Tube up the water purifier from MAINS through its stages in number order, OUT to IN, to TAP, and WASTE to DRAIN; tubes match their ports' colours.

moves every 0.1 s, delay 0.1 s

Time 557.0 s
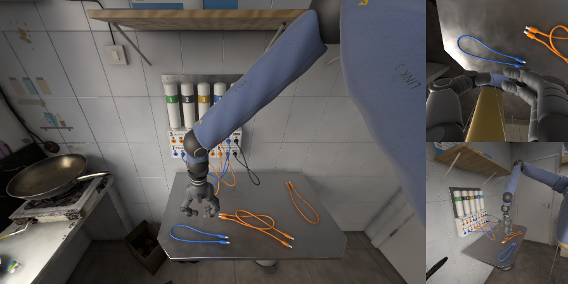C531 R485654354501600494599500516020t500478658i515520661m485520661e559486342 E507531

R519505496499462499500e514509505
R519505496500462499500e516511505
R520505496500462499500e516510505
R522506495499463499500e519512506
R529510495499465499500e518509503
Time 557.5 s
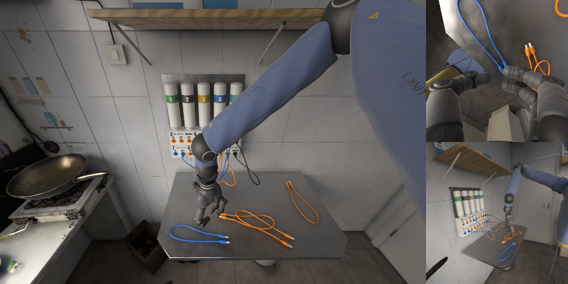C531 R497657352506600496564500576020t500478658i515520661m485520661e567491345 E507531

R533516495500468499500
R522520496500481499500
R509523497500493499500
R500515498
R498505499
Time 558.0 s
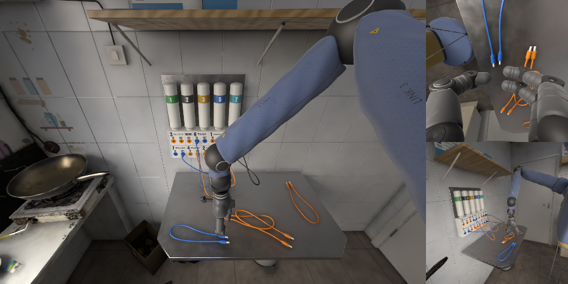C531 R509666350508600498526500597020t500478658i515520661m485520661e572497347 E507531

hold
hold
R494511504500499500500
R487524508
R483533510500499500500e481530516
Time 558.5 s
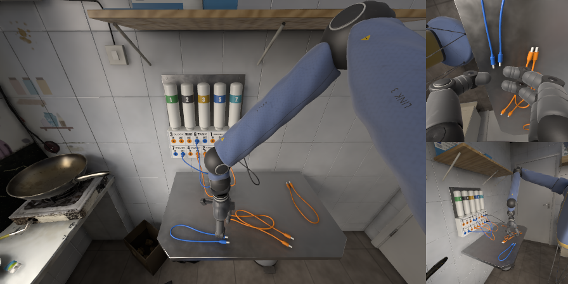C531 R508670351509600498525500597020t500478658i515520661m485520661e571499349 E507531

R482534511e480531515
R484534509501499500500e482532514
R487533506501498500500e485533513
R492528503e490527510
R496523502e495521507
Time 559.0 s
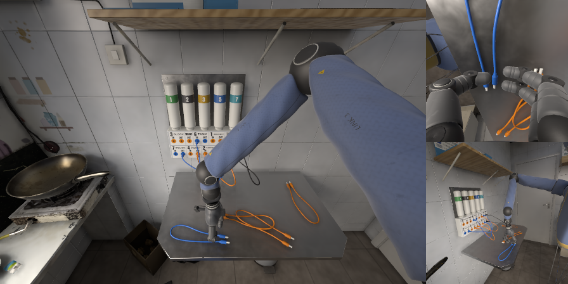C531 R500688356509600498523500597020t500478658i515520661m485520661e561516356 E507531

R499516500e500515505
R499510499e499510503
R499504499e500505502
R499502499500500500500i500501501e500503501
hold
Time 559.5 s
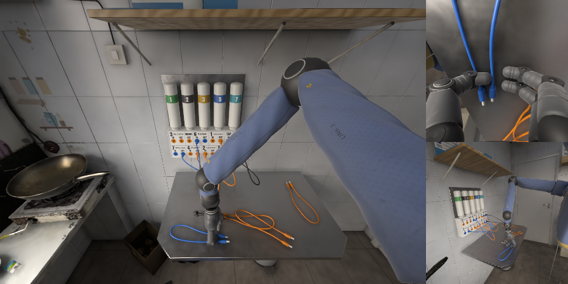C531 R500696357508600498523500597019t500478658i515520659m485520661e559522359 E507531

Rt500500501
R498501499500500500500i500502502
hold
R499500499t500504501i500498502m500495500
Rt500505500i500497501
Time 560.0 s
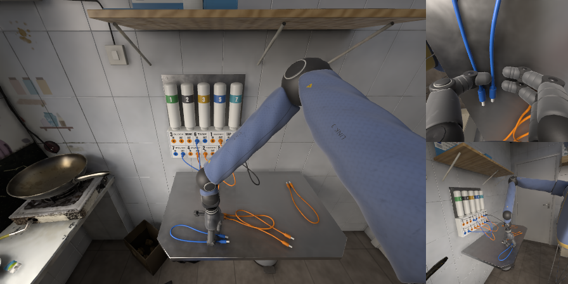C531 R500696357508600498523500597019t500478658i515519659m485520661e559522359 E507531

R499500499t500505500i500496501m500494499
Rt500504500i500496501m500494500
Rt500504500i500496501m500495500
R499500499t500504500i500496501m500495500
Rt500504500i500496501m500494500
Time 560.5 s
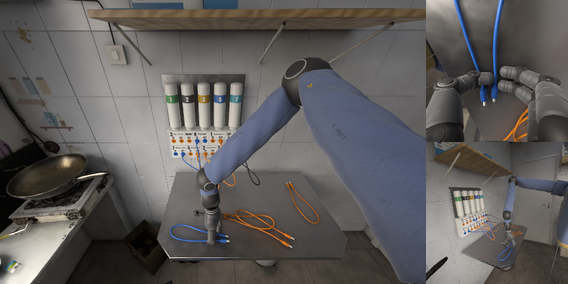C531 R500696357508600498523500597007t500484659i515514659m485512660e559522358 E507531

Rt500504500i500496501m500494500
Rt500502499i500496500m500494499
Rt500500499i500495500m500499499
Ri500495500
Ri500495500
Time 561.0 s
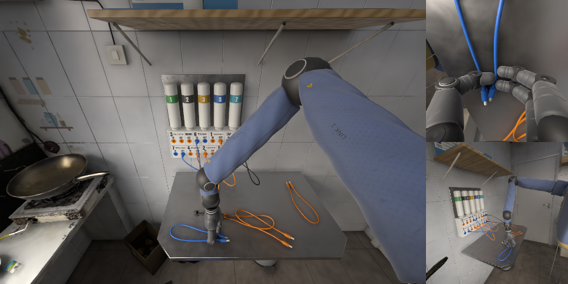C531 R500696357508600498523500597001t500485659i515509660m485508661e559522358 E507531

Ri500495500
Rt500502499i500499500m500498499
Rt500504498i500499499m500497498
Rt500506498i500498499m500496498
Rt500505498
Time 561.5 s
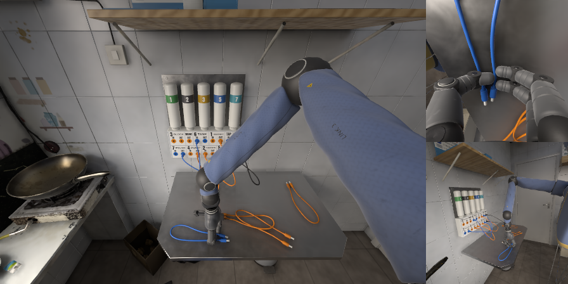C531 R500696357508600498523500597001t500484659i515507660m485508661e559522358 E507531

R499495499
R499490499i500497499m500496498
R499483499
R499477498t500503499i500498499m500497499
R499475499
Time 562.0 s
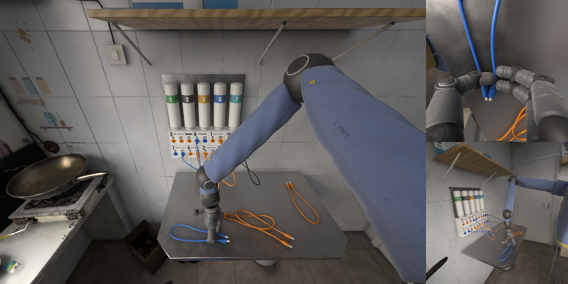C531 R500692356508600498523500597000t500485659i515507660m485508661e560519357 E507531

R500477499
R499486499
hold
R499499500
hold
